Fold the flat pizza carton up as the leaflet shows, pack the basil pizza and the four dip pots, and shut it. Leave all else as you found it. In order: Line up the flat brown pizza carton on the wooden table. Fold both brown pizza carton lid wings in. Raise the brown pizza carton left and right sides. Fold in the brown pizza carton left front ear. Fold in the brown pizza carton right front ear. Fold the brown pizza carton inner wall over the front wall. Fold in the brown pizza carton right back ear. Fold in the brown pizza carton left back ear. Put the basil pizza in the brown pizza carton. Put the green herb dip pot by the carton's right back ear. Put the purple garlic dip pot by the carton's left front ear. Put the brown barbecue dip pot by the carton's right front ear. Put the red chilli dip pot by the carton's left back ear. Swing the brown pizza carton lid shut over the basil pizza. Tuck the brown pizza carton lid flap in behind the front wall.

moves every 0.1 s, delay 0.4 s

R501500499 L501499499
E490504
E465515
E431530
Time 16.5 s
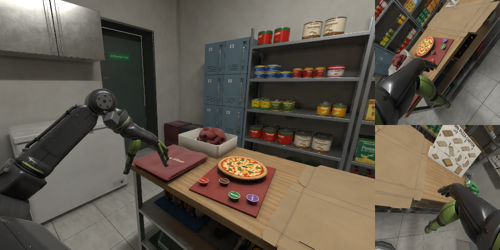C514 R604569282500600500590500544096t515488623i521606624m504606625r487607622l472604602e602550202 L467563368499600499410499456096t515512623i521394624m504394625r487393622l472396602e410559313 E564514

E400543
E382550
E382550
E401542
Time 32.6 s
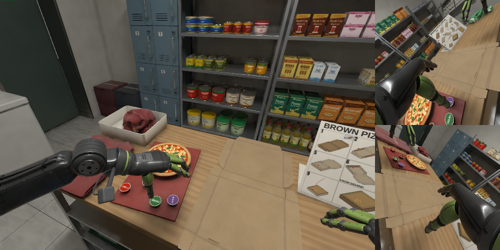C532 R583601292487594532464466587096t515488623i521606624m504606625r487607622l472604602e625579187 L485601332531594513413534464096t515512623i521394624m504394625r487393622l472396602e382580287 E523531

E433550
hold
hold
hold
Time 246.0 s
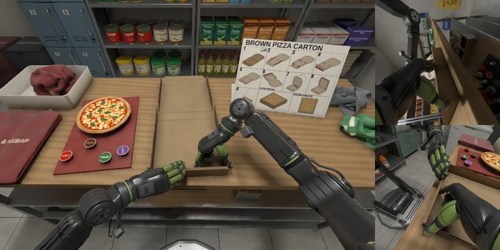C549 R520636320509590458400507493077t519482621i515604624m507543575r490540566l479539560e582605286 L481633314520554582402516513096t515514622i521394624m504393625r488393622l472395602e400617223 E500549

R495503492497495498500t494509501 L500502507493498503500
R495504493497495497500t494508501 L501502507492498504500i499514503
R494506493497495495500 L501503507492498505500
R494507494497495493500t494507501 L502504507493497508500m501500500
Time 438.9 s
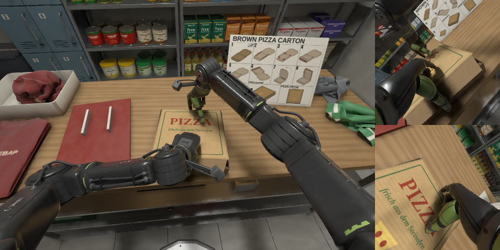C549 R509628374513594469463534587074t515488623i514611621m506543574r490540566l479539560e557581308 L503626326506598520472521406076t516517621i515395623m506457575r490460566l478461559e419602290 E500549

Ri503482505 Lt497485504
Lt497484504
Ri503483505
Lt497483504i500501500
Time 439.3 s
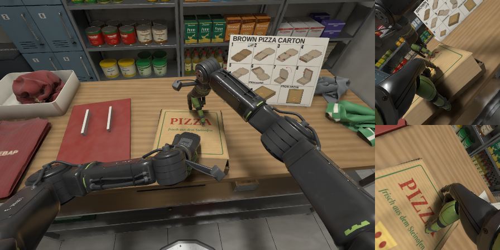C549 R509627375513594469463534587074t515488623i514609622m506543574r490540566l479539560e557581308 L503626326506598520472521406075t515515622i515394623m506457575r490460566l478461559e419602290 E500549

Li500503501
Lt498483504i500504501
Li500506502
R500500494 L500499504501500500500i500507502
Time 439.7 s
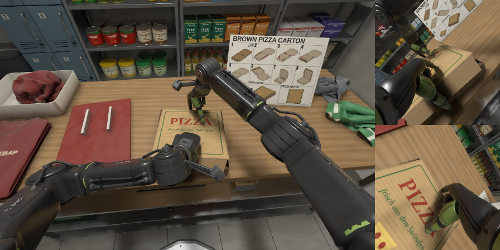C549 R509627375513594469464534587073t515488623i515608622m506543574r490540566l479539560e557581308 L503626325506598520472521406074t515514622i515394623m506457575r490460566l478461559e419602289 E500549

Ri503483505 L499498507503500499500i500509503
R499499493i504483505 L499497510503500499500i500509503
L499498511502500500500t497482504i500509502
R499500494 L499499512i500508502e498494505
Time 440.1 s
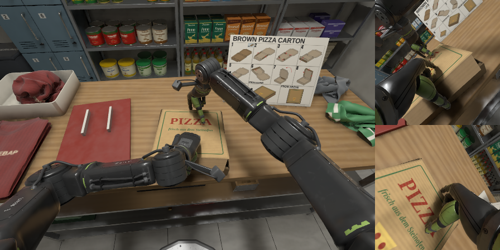C549 R509627375513594469464534587073t515488623i515608622m506543574r490540566l479539560e557581308 L503626326506598521472522406073t515513623i515395623m506457575r490460566l478461559e419602289 E500549

L499500512501499501500t497481504
L499498508
L499498504500500500500
Lt498489503i500500499
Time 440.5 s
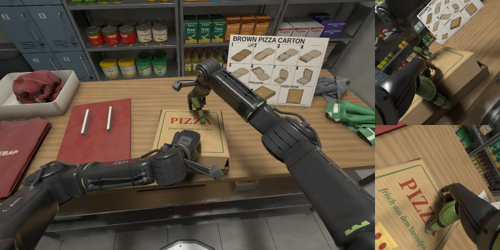C549 R509627374513594469464534587074t515488623i515610622m506543574r490540566l479539560e557581308 L504625329508596525472526408069t515513623i516402626m506457575r490460566l478461559e418602290 E500549

Lt498490502
Lt498491502i500498499
Ri502484504 Li500500501
Lt498489503i500500501
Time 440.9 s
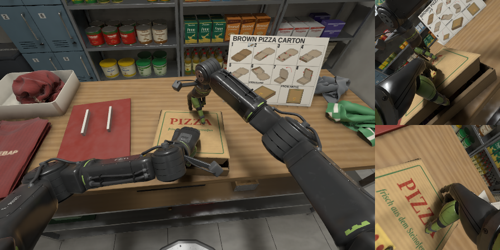C549 R509627374513594469464533587073t515488623i516607623m506543574r490540566l479539560e557581307 L503624331508596526472527408061t515507624i515405627m506457575r490460566l478461559e418601290 E500549

Li500496499
Li500495498
Lt497490502i500493497
Li500494498
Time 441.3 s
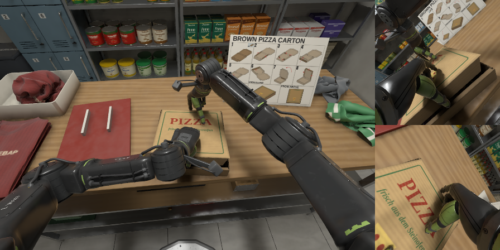C549 R509627374513594469464533587073t515488623i516607623m506543574r490540566l479539560e557581307 L503625331508596525472526408065t516510624i515403626m506457575r490460566l478461559e418601290 E500549

hold
Lt497491502
R499499495i502485504
hold
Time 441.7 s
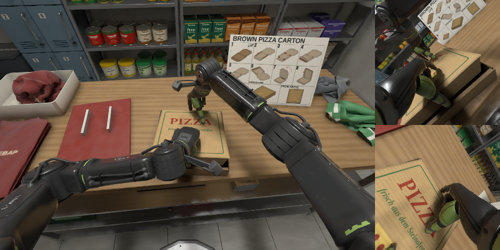C549 R509627374513594469464534587073t515488623i516607623m506543574r490540566l479539560e557581307 L503625331507596525473526407068t515511623i515398624m506457575r490460566l478461559e418601290 E500549

Lt498491502
Lt498491502
hold
Ri502485504 Lt499492502
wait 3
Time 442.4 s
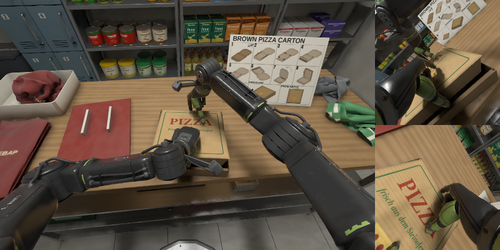C549 R509627374513594469463534587072t515488623i515606623m506543574r490540566l479539560e557581307 L503625331507597525472526407071t515512623i515395623m506457575r490460566l478461559e418601290 E500549

hold
hold
hold
hold
Lt499492502
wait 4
Lt499492501
Lt499493501
Lt498494501
Lt498496500
hold
hold
R499499497 L501500502496500501500t498496501
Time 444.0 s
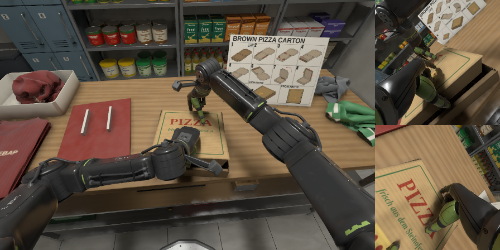C549 R509627374513594469463534587072t515488623i515605624m506543574r490540566l479539560e558581307 L503625331507597525472526407070t515511623i515395623m506457575r490460566l478461559e418601290 E500549

R500499498 L501502502492500502500
R500499499 L501502502491500503500
R499499500 L501502500492500503500t499494502
R499499501 L500502496493500502500
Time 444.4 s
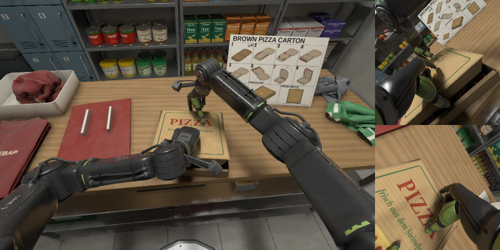C549 R509627374513594469463534587071t515488623i515604624m506543574r490540566l479539560e557581307 L503625331507597524472525407070t515511622i515395623m506457575r490460566l478461559e418600291 E500549

R500499501 L500502493495500502500t499493501
R500499500 L500500494497500501500t499494501
Li501505502
L500500497t500496501i501507503
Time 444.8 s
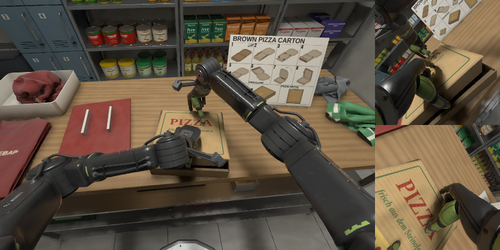C549 R508627375513594469463534587070t515488623i516601625m506543574r490540566l479539560e556580308 L503626331504599513472514405074t515514622i515393622m506457575r490460566l478461559e420599293 E500549

Ri500494501 Li501509503
Li501512504
Li501513504
Li501514504
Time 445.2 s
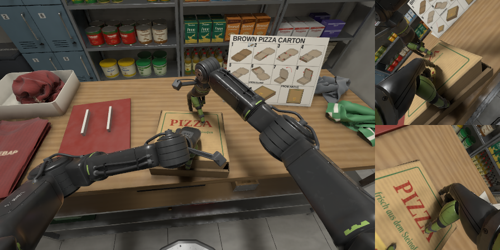C549 R508628375514594469463534586068t515487623i517597626m506543574r490540566l479539560e556580308 L503626329503599510472511405072t515511622i515390621m506457575r490460566l478461559e421599293 E500549

Ri499496501 Li501516505
Li501516505
Li501516504
Ri500497500
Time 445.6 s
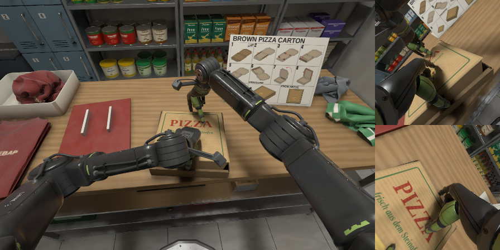C549 R508628375514594469463534586067t515487623i516596626m506543574r490540566l479539560e556580308 L503626329503599510472511405072t515512622i515392622m506457575r490460566l478461559e421599293 E500549

Ri500498500
R501499499i500499500
Ri500499500
Ri500499500
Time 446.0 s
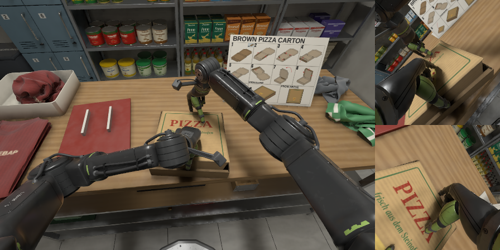C549 R508628375514594469463534586067t515487623i515595627m506543574r490540566l479539560e556580308 L503625329503599511472511405071t515512622i515395624m506457575r490460566l478461559e421599293 E500549

Ri501500500
Ri500501500
hold
Ri499502500
Ri500507498
Ri500508498
Ri500507498
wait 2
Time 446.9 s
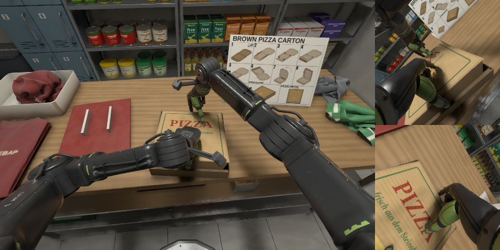C549 R508628375514594468463534586069t515487623i515599626m506543574r490540566l479539560e556580308 L503625329503599511472512405071t515512622i515396624m506457575r490460566l478461559e421599293 E500549

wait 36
R502499500500501500500 L500504499495501502500
R503499501500502500500 L500505500492502503500
R503499502 L500506499490502503500
R502499502 L500508498490502503500
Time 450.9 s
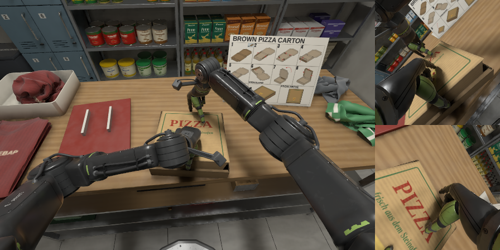C549 R508628375514594468463534586072t515488623i515605624m506543574r490540566l479539560e556580308 L503625329503599511472512405071t515512622i515396624m506457575r490460566l478461559e421599293 E500549

L500509497492501503500i503515504
R500499501
hold
hold
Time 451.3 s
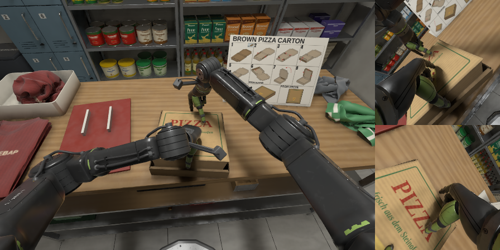C549 R509628377513594468464534587072t515488623i515605624m506543574r490540566l479539560e555580309 L503625330502600503470504405070t516511623i514394623m506457575r490460566l478461559e422598295 E500549

Li504515504
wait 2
Li504515504
hold
Li504515504
Lt498496500i505515504
